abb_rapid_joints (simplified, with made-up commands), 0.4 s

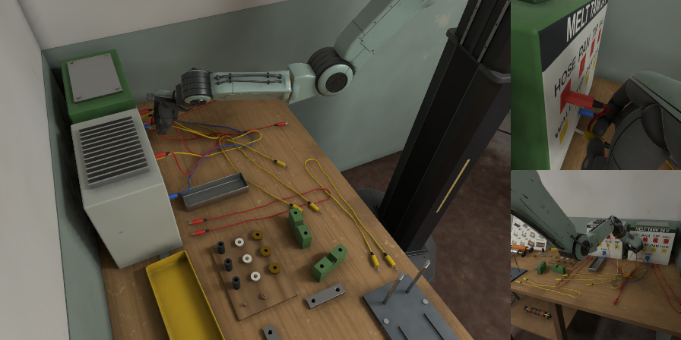R joints -5 34 65 -37 -74 96, 810 -50 99, 41 7 -91, 17 -98 0, 0, tips 23 44 128, 24 67 131, 8 54 75, -13 52 67. Torso joints 730. Base. Camera 647 813 827, -10 -66 -74, -99 15 -1
MoveAbsJ [-5.0,33.5,64.9,-36.6,-74.2,95.9], v10, fine, tool0;
g_MoveTo 0.0;
Set_thumb [22.6,43.6,128.4];
Set_index [24.4,67.2,131.1];
Set_middle [8.3,54.2,75.1];
Set_ring [-13.4,52.2,66.5];
Set_torso [729.7];
Set_base [0.0,0.0,0.0];

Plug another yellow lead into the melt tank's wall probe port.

MoveAbsJ [-4.7,33.6,65.0,-35.6,-74.2,94.9], v10, fine, tool0;
Set_thumb [24.6,50.5,125.4];
Set_index [25.5,60.4,127.0];
Set_middle [8.3,53.8,75.6];
Set_ring [-13.4,52.2,67.4];
